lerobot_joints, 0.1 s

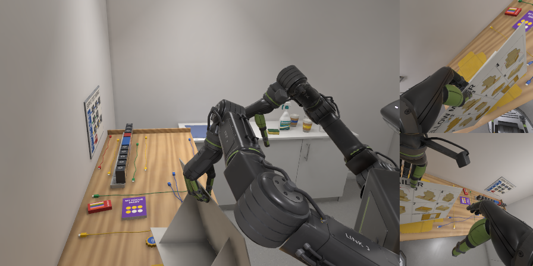R joints 127 49 -82 108 -87 98 -121, 428 -193 454, 0 0 -100, 100 0 0, 96, tips 15 -12 123, 21 106 124, 4 106 125, -13 107 122, -28 104 102. L joints 117 9 -91 74 94 -103 87, 498 12 368, -27 -7 -96, -86 -43 27, 0, tips 16 -41 124, 21 -54 126, 3 -51 125, -12 -47 121, -28 -49 109. Torso joints 440. Base. Camera 315 636 781, 29 -89 -35, -95 -32 3
{"right_j1.pos": 127.5, "right_j2.pos": 49.2, "right_j3.pos": -81.6, "right_j4.pos": 108.1, "right_j5.pos": -87.0, "right_j6.pos": 98.2, "right_j7.pos": -120.9, "right_grip.pos": 100, "right_thumb_x.pos": 15.0, "right_thumb_y.pos": -12.1, "right_thumb_z.pos": 123.1, "right_index_x.pos": 21.1, "right_index_y.pos": 105.6, "right_index_z.pos": 124.2, "right_middle_x.pos": 4.0, "right_middle_y.pos": 106.3, "right_middle_z.pos": 125.3, "right_ring_x.pos": -12.5, "right_ring_y.pos": 106.7, "right_ring_z.pos": 121.6, "right_little_x.pos": -28.1, "right_little_y.pos": 104.4, "right_little_z.pos": 102.2, "left_j1.pos": 117.5, "left_j2.pos": 9.2, "left_j3.pos": -91.1, "left_j4.pos": 73.8, "left_j5.pos": 93.5, "left_j6.pos": -103.4, "left_j7.pos": 87.2, "left_grip.pos": 0, "left_thumb_x.pos": 15.7, "left_thumb_y.pos": -41.3, "left_thumb_z.pos": 123.6, "left_index_x.pos": 20.8, "left_index_y.pos": -54.3, "left_index_z.pos": 126.0, "left_middle_x.pos": 3.4, "left_middle_y.pos": -51.5, "left_middle_z.pos": 125.0, "left_ring_x.pos": -12.2, "left_ring_y.pos": -47.3, "left_ring_z.pos": 121.0, "left_little_x.pos": -27.8, "left_little_y.pos": -49.1, "left_little_z.pos": 109.0, "t1.pos": 440.4, "forward.pos": 0.0, "left.pos": 0.0, "turn_left.pos": 0.0}

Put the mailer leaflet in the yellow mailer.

{"right_j1.pos": 127.4, "right_j2.pos": 49.4, "right_j3.pos": -81.6, "right_j4.pos": 108.1, "right_j5.pos": -87.0, "right_j6.pos": 98.2, "right_j7.pos": -121.0, "right_grip.pos": 100, "right_thumb_x.pos": 14.9, "right_thumb_y.pos": -12.0, "right_thumb_z.pos": 123.1, "right_index_x.pos": 21.1, "right_index_y.pos": 105.6, "right_index_z.pos": 124.3, "right_middle_x.pos": 3.9, "right_middle_y.pos": 106.3, "right_middle_z.pos": 125.3, "right_ring_x.pos": -12.6, "right_ring_y.pos": 106.7, "right_ring_z.pos": 121.6, "right_little_x.pos": -28.2, "right_little_y.pos": 104.3, "right_little_z.pos": 102.2, "left_j1.pos": 117.5, "left_j2.pos": 9.0, "left_j3.pos": -91.1, "left_j4.pos": 73.5, "left_j5.pos": 93.6, "left_j6.pos": -103.5, "left_j7.pos": 87.1, "left_grip.pos": 0, "left_thumb_x.pos": 16.1, "left_thumb_y.pos": -71.3, "left_thumb_z.pos": 107.6, "left_index_x.pos": 19.1, "left_index_y.pos": -30.9, "left_index_z.pos": 114.5, "left_middle_x.pos": 4.0, "left_middle_y.pos": -46.5, "left_middle_z.pos": 122.7, "left_ring_x.pos": -11.2, "left_ring_y.pos": -42.6, "left_ring_z.pos": 118.6, "left_little_x.pos": -27.5, "left_little_y.pos": -49.8, "left_little_z.pos": 109.0, "t1.pos": 440.5, "forward.pos": -15.4, "left.pos": 26.0, "turn_left.pos": 0.0}
